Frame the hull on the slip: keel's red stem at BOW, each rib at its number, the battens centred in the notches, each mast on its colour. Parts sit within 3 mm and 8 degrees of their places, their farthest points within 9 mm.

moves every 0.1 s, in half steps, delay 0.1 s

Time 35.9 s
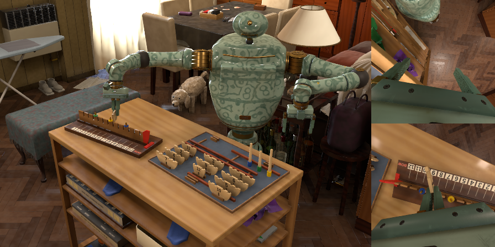C528 R417719683496595470401500513006e444679766 L632735667500600500599500489110e700677689

R424490572502522502500
R424490572500524500500
R422490572500524500500
R424490572500522502500e503504507
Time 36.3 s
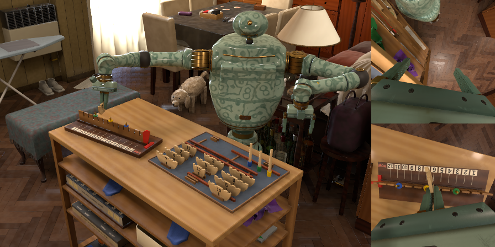C528 R400717699491595471405500530006e445681773 L632735666500600500599500489110e700677689

R424490572500522502500e500504502
R422490572502522502500
R424494570502522502500
R438514557500518502500
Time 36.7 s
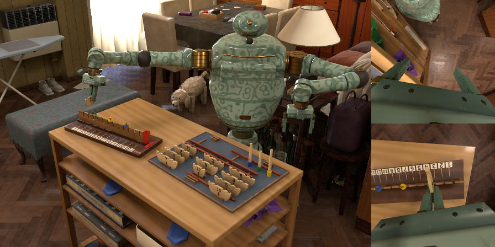C528 R383715715487595473411501546006e445680773 L632735667500600500599500489110e700677689

R453536544500514502500
R472540524500508502500
R489534508
R498518500
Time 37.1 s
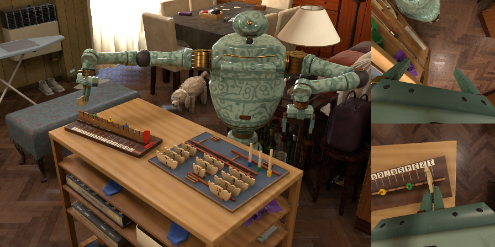C528 R372721725484595475417500555006e445680772 L631735667500600500599500489110e700677689

hold
hold
hold
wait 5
R502514500
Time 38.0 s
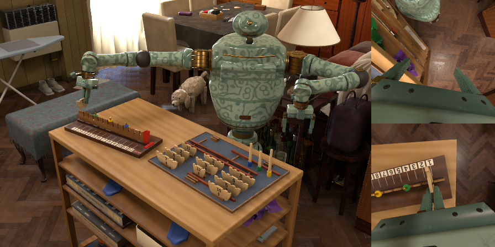C528 R372724725483595475417500555006e445680772 L632735667500600500599500489110e700677689

R502528498
R500532500
R500532502
R500530502e502516500
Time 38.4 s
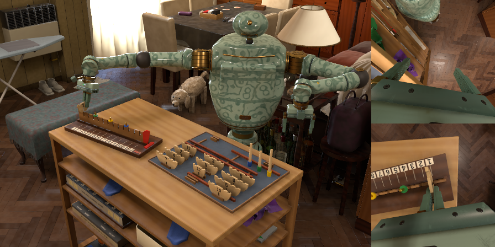C528 R372730725483595475417500555006e445681772 L631735666500600500599500489110e700677689

R500524500
R500516500
R500508502
hold
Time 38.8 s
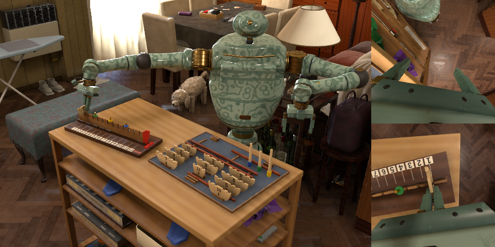C528 R372734725483595475417500555006e445684772 L632735667500600500599500489110e700677689

hold
R500508500
R500514500
R500516502
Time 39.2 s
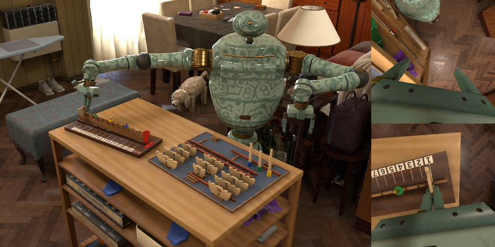C528 R372735725483595475417500555006e445684772 L632735667500600500599500489110e700677689

R500516502
hold
hold
hold
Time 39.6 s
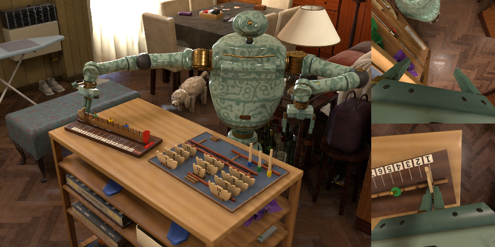C528 R372737725483595475417500555006e446684772 L632735667500600500599500489110e700677689

R500510500
R500518500
R500520502
R500520502
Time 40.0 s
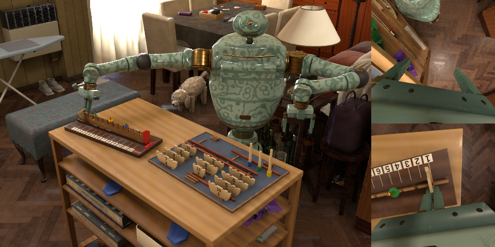C528 R372739725483595475417500555006e446684772 L632735667500600500599500489110e700677689

R500520502
R500518502
hold
R500506502
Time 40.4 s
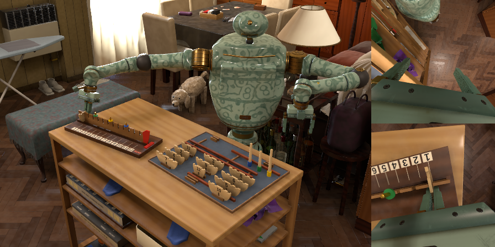C528 R372742725483595474417500555006e446685772 L632735667500600500599500489110e700677689

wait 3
R500504500502500498511
R500502500
hold
hold
